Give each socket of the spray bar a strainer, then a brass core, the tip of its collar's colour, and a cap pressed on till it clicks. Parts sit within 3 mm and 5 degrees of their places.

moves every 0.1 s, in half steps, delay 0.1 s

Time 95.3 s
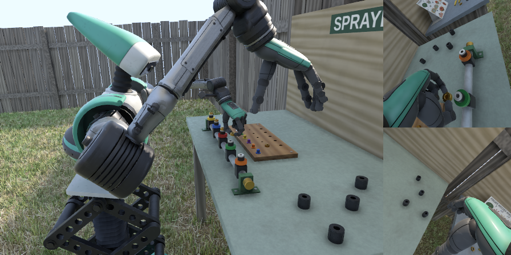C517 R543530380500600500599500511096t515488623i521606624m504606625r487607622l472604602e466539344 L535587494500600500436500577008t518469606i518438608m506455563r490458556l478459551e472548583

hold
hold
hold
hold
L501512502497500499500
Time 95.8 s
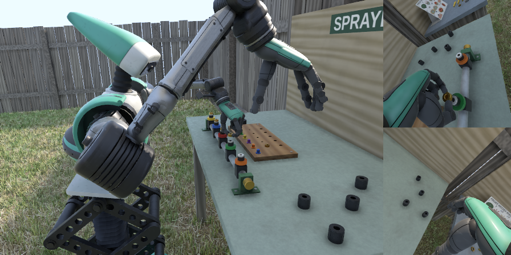C517 R543530380500600500599500511096t515488623i521606624m504606625r487607622l472604602e466539344 L533587492500600500437500577008t518469606i518438608m506455563r490458556l478459551e473547583

L501522502494500499500
L499524503
L499516503499500498500
L500512500
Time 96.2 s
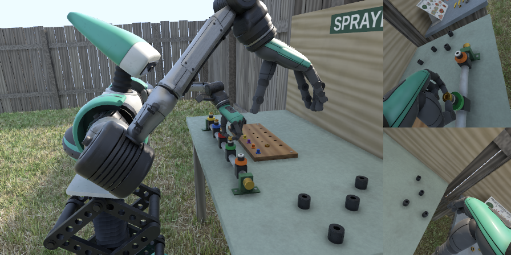C517 R543530380500600500599500511096t515488623i521606624m504606625r487607622l472604602e466539344 L533590492500600498437502577008t518469606i518438608m506455563r490458556l478459551e472549583

L499508498
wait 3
Lt499499500i500503499
Lt500501500i500501500
Li500499500
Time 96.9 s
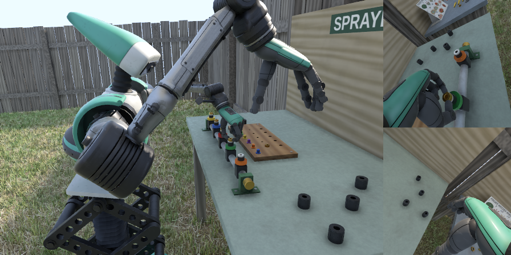C517 R543530380500600500599500511096t515488623i521606624m504606625r487607622l472604602e466539344 L533592492501600498437502577009t518470606i518438608m506455563r490458556l478459551e472550583

Lt500502500i500498500
Lt500502500i500498500
Lt500503501i500497500
Lt499508501i499492500m500501504r500500503l500500502
Lt499508500i499491500m500501506r500501504l500501503
Lm500500506r500503504l501502506
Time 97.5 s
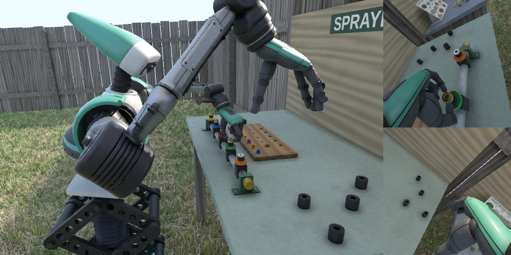C517 R543530380500600500599500511096t515488623i521606624m504606625r487607622l472604602e466539344 L533592492501600498437502577018t517476607i517431608m506456565r490458558l478459552e472550583

Lm500500506r500501505
Lm500500506r500501505l500500503
Lr500500504l500500502
L500492500l500500502e498490501
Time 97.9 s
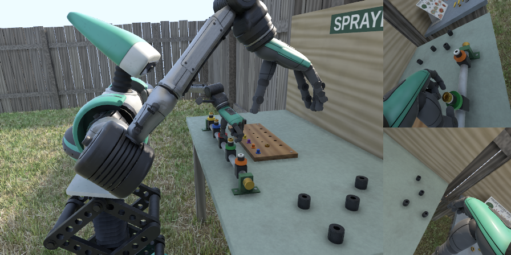C517 R543530380500600500599500511096t515488623i521606624m504606625r487607622l472604602e466539344 L533592492501600498437502577024t517480607i517426608m506456573r490460564l478460557e472550583

L500480500
L505468504r500500501
L512464511
L533474526500498500500
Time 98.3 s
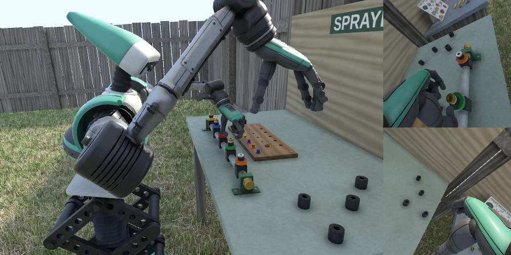C517 R543530380500600500599500511096t515488623i521606624m504606625r487607622l472604602e466539344 L534587493501600498437502577024t517480607i517426608m506456574r490460566l478461559e472548583

L558496542500496500500
L575520555
L581536561501496502500
L579546562503496501500e515514490
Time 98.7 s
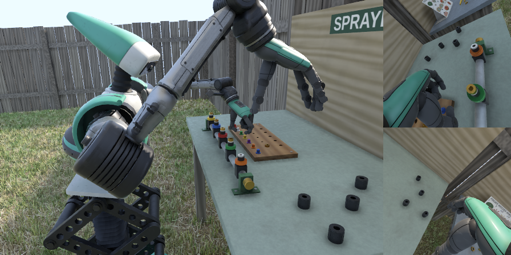C517 R543530380500600500599500511096t515488623i521606624m504606625r487607622l472604602e466539344 L546588502500600498435502576024t517480607i517426608m506456574r490460566l478461559e473549583

L577550559502496499500e518514487
L577552559502496499500e520518484
L576554557502496499500e527522479
L576550557502496499500e531520474
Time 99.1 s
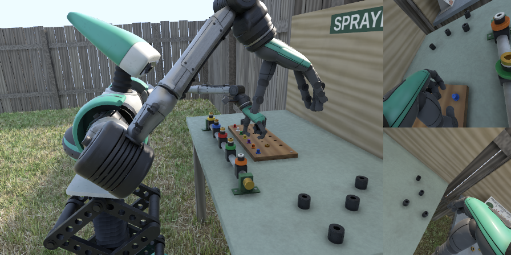C517 R543530380500600500599500511096t515488623i521606624m504606625r487607622l472604602e466539344 L563598514499600499433500574024t517480607i517426608m506456574r490460566l478461559e477552580

L572550555502496499500
L565538548502496499500
L551526538
L531514524501498497500
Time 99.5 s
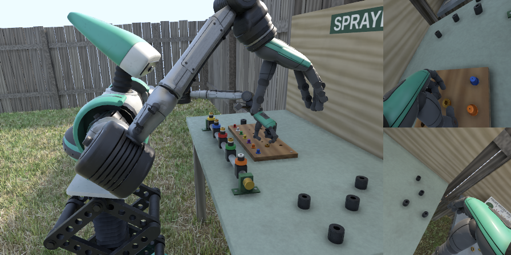C517 R543530380500600500599500511096t515488623i521606624m504606625r487607622l472604602e466539344 L577608524499600500431500573024t517480607i517426608m506456574r490460566l478461559e483557574

L514504510501498497500
hold
hold
L500498500
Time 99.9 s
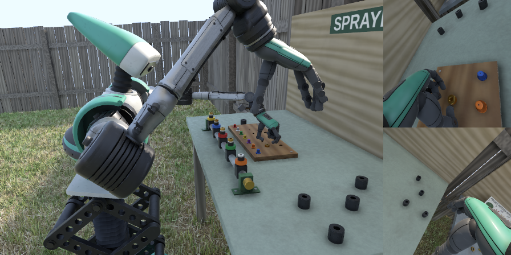C517 R543530380500600500599500511096t515488623i521606624m504606625r487607622l472604602e466539344 L580609526500600500431500572024t517480607i517426608m506456574r490460566l478461559e485558571

L500506500t500494500i500505500
L500520500
L497528499i500505500
L497524499i501505500
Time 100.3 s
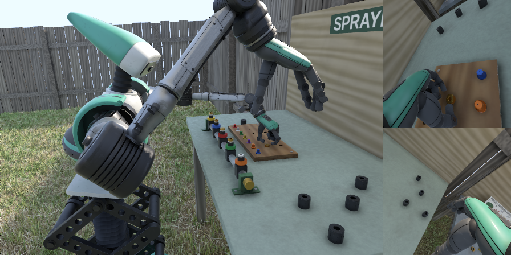C517 R543530380500600500599500511096t515488623i521606624m504606625r487607622l472604602e466539344 L580611526500600500431500572017t517475607i517430608m506456574r490460566l478461559e485559571

L500516500i501505500
Lt501499500i501505500
Lt500497500i500505500
Lt500496500i500505500
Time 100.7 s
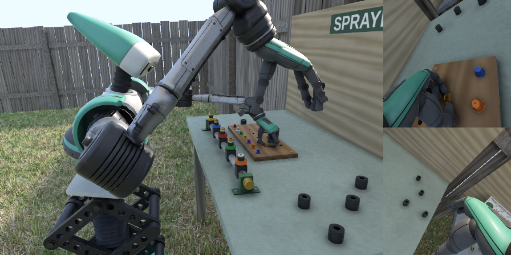C517 R543530380500600500599500511096t515488623i521606624m504606625r487607622l472604602e466539344 L580614526500600500431501572012t517473607i518436608m506456574r490460566l478461559e485560571

Lt500496500i500505500
Lt500500499i500501500
Lt500498498i500502498m500500499r500500499l500500499
L498498501t501496498i501504498m500500497r500500497l501500497
L498490501
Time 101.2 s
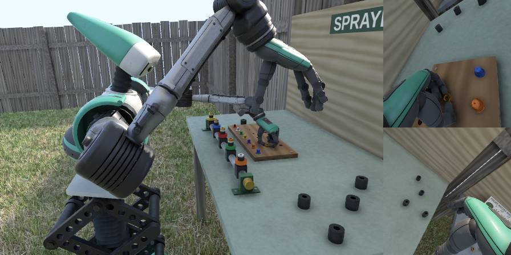C517 R543530380500600500599500511096t515488623i521606624m504606625r487607622l472604602e466539344 L580614526500600500431500572009t517472606i518439608m507456574r490460566l478461559e485560571

L498474497t500496499i501505498m500500497r500500497
L494460487i501506498m500500497r500500497l500500498
L482450471m500500497l500500498e494472509
L469444448m500500497r500500497l500499498
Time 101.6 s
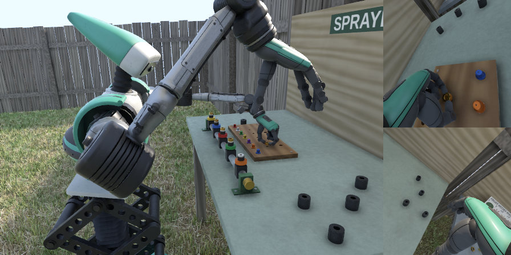C517 R543530380500600500599500511096t515488623i521606624m504606625r487607622l472604602e466539344 L579610525500600500431500572007t518470607i518438608m507456570r490460562l479460556e485559572

L456446429
L449454419501500502500m500500497r500499497l500499498
L447460413
L447464410m500500497r500499498l500499498e503476498
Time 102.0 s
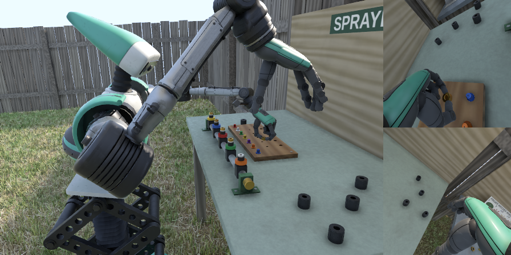C517 R543530380500600500599500511096t515488623i521606624m504606625r487607622l472604602e466539344 L571599512500600500431500572007t518470607i518438608m507456566r490460559l479459554e483553574

L445470409e507476493
L445472409e511478488
L444474408t500498498i501506497m500499499r499499499l500500499e516480481
L444480408
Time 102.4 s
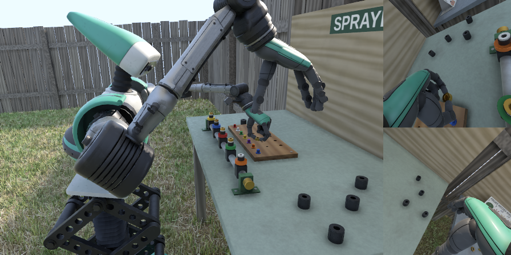C517 R543530380500600500599500511096t515488623i521606624m504606625r487607622l472604602e466538344 L560593494500600500430500572007t518470607i518438608m507456564r490459557l478458552e484548573

L444482408
L445482409r500498499
L446482411
L447486413e528476456
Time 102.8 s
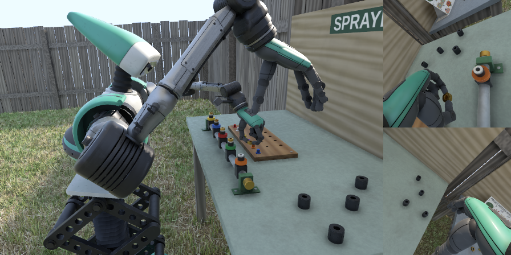C517 R543530380500600500599500511096t515488623i521606624m504606625r487607622l472604602e466539344 L548589475500600500430500572008t518470607i518438608m507455563r490458556l478459551e489545567

L452490424e525478459
L463494440
L477496463
hold
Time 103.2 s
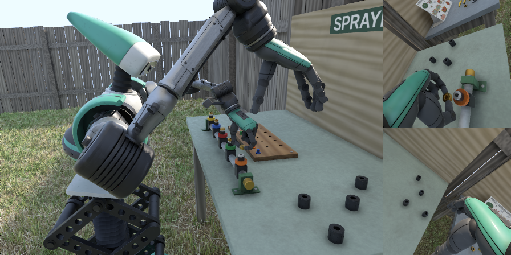C517 R543530380500600500599500511096t515488623i521606624m504606625r487607622l472604602e466539344 L538587459500600501430500572008t518470607i518438608m507455563r490457556l478459551e494542559

hold
hold
L500500500
hold
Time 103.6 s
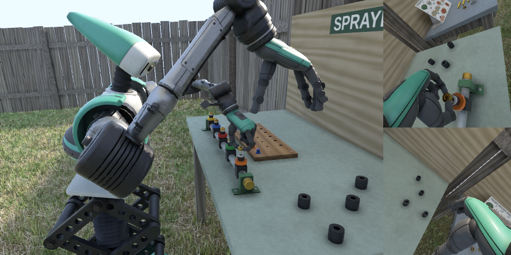C517 R543530380500600500599500511096t515488623i521606624m504606625r487607622l472604602e466539344 L537587457500600500430500572008t518470607i518438608m507455563r490457556l478459551e495541557

hold
L500500500
hold
L500500500
hold
L500502500
L500510500498500497500
L498518501495500493500
L498520501
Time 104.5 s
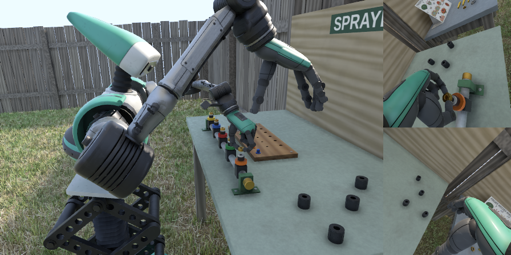C517 R543530380500600500599500511096t515488623i521606624m504606625r487607622l472604602e466539344 L537588457501600500430501572008t518470607i518438608m507455563r490457556l478459551e495542557

L499516503
L500510500499500498500
L500506500
hold
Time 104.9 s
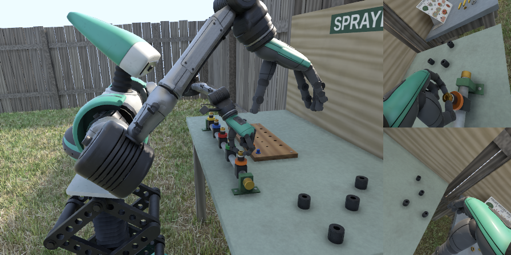C517 R543530380500600500599500511096t515488623i521606624m504606625r487607622l472604602e466539344 L537591457503600498430504572008t518470607i518438608m507455563r490457556l478459551e494544559

hold
Lt500499499i501503498
Lt500500501i500501500
Lt500501500i500499500
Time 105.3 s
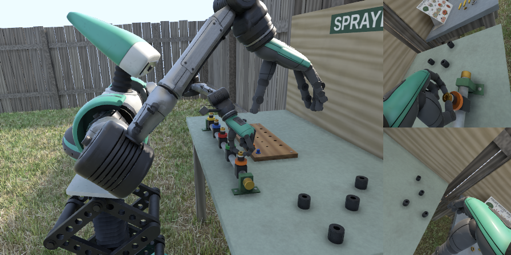C517 R543530380500600500599500511096t515488623i521606624m504606625r487607622l472604602e466539344 L537592457504600498431504572008t518470606i518438608m507455563r490457556l478459551e494544559

Lt500502500i500498500
Lt500503501i500498500
Lt500504501i500497500
Lt499508501i499492500m500501504r500502504l500501503
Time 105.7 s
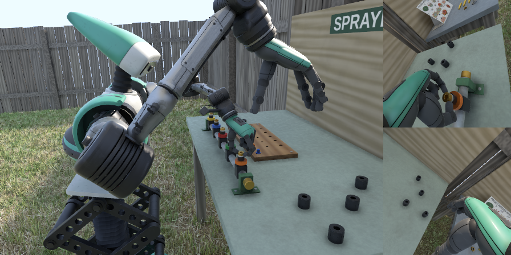C517 R543530380500600500599500511096t515488623i521606624m504606625r487607622l472604602e466539344 L537592457504600498430504572012t518472607i518436608m507455563r490457556l478459551e494544559

Lt499505500i499493499m500500506r500501503
Lt499503499m500500506r500502507l501502506
Lm500500506r500500504
L500494500m500501505r500500504l500500503
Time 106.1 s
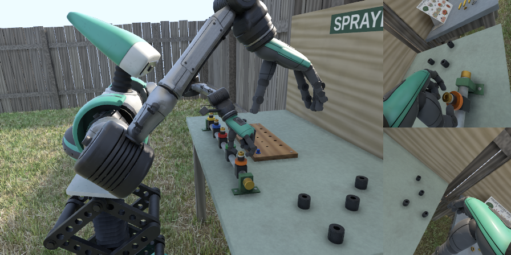C517 R543530380500600500599500511096t515488623i521606624m504606625r487607622l472604602e466539344 L537592457504600498431504572021t517478607i517428608m507455569r490459561l478461556e494544559

L500482500m500501504r500500502l500500502
L502468503r500500502
L506458513
L519464538501500502500r500501501l501500501
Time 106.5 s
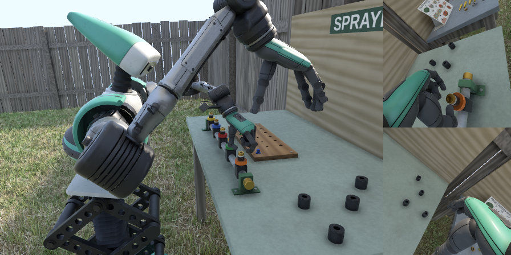C517 R543530380500600500599500511096t515488623i521606624m504606625r487607622l472604602e466539344 L537587458504600498431504572021t517478607i517428607m507457574r490459564l478461558e494543559

L535478568r500501501
L547500589501500502500e469506546
L550518597501500502500e465514548
L550530597r500500501e468520542
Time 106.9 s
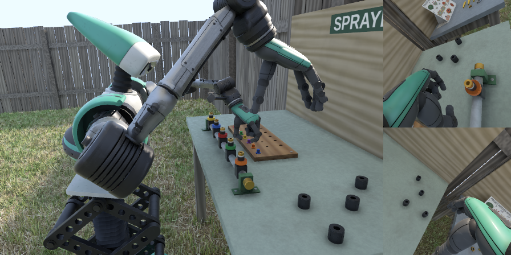C517 R543530380500600500599500511096t515488623i521606624m504606625r487607622l472604602e466539344 L545584472503600499431503572021t517478607i517428607m507457574r490460565l479461559e490543566

L549540595501500502500e472526534
L549544592e474524530
L548550591501498502500
L546554587502498503500
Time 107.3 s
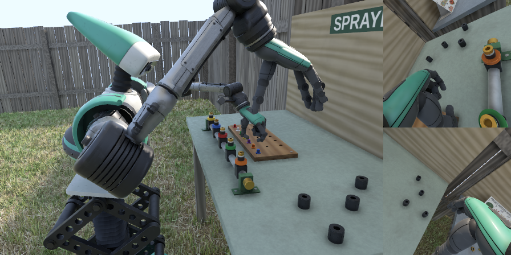C517 R543530380500600500599500511096t515488623i521606624m504606625r487607622l472604602e466539344 L555593491502600499431502572021t517478607i517428607m507457574r490460566l479461559e484547573

L542554583
L534552567
L525544551
L516530530
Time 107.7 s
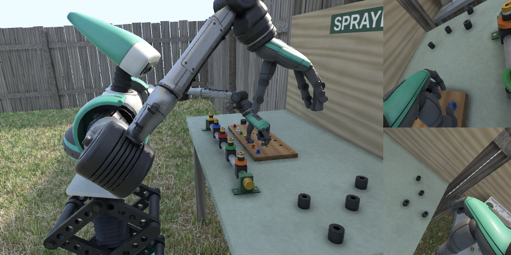C517 R543530380500600500599500511096t515488623i521606624m504606625r487607622l472604602e466539344 L564604507500600500430500572021t517478607i517428607m507457574r490460566l479461559e481553576

hold
hold
hold
hold
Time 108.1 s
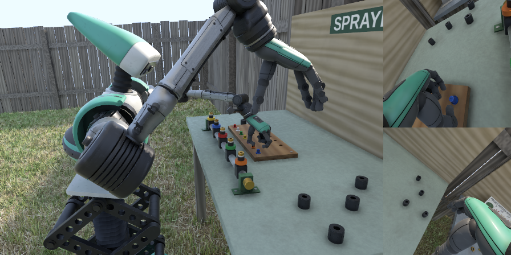C517 R543530380500600500599500511096t515488623i521606624m504606625r487607622l472604602e466539344 L565606509500600500430500572021t517478607i517428607m507457574r490460566l479461559e480555576

L500500500501500502500
L500502500t500497500i500503500
L499514498t500495500i500505500
L499528498500502500500
L499532498i500505500
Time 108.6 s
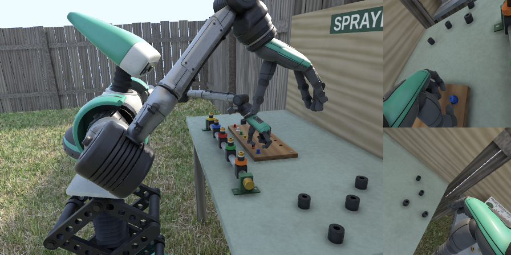C517 R543530380500600500599500511096t515488623i521606624m504606625r487607622l472604602e466539344 L565608509500600500430499572017t517476607i517431607m507457574r490460566l479461559e481555576

L500524500t500498500i500505501
L500512500i501505500
Lt501497500i501505500
Lt501497500i501505500
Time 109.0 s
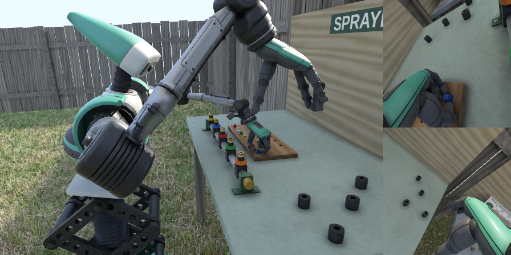C517 R543530380500600500599500511096t515488623i521606624m504606625r487607622l472604602e466539344 L565613509499600500431499572010t517472607i518437608m507457574r490460566l479461559e481558576

Lt500496500i500505500
Lt500496500i500505500
Lt500496500i501505500
Lt500500499i500501499
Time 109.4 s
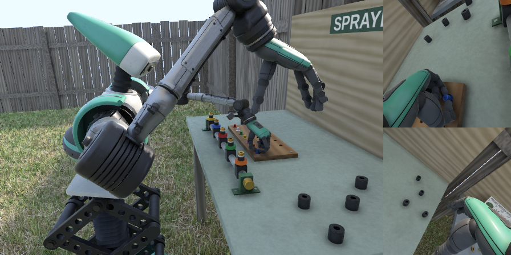C517 R543530380500600500599500511096t515488623i521606624m504606625r487607622l472604602e466539344 L565613509499600500431499572004t517468607i518442608m507457574r490460566l479461559e481558576

L498500501t501498498i501503497m500500499r500500499l500500499
L498500501t501495497i501505496m500500497r500500497l500500497
L500492500t501494497i501506497e500490500
L498482501t500494497i501508496m500500497r500500497
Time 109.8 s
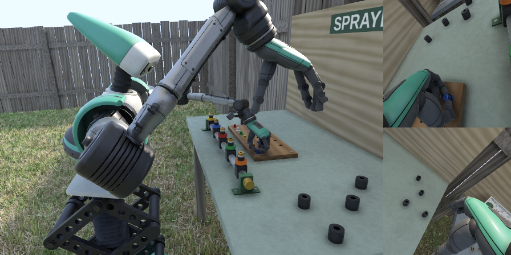C517 R543530380500600500599500511096t515488623i521606624m504606625r487607622l472604602e466539344 L565613509500600500431499572002t518467606i519443608m507457573r490460565l479461558e481558576

L495466506m500500497r500500497l501499498
L487456514t500495498m500500497l501499498
L476442531m500500497r500500497l501499498
L462438551m500500497l500500498
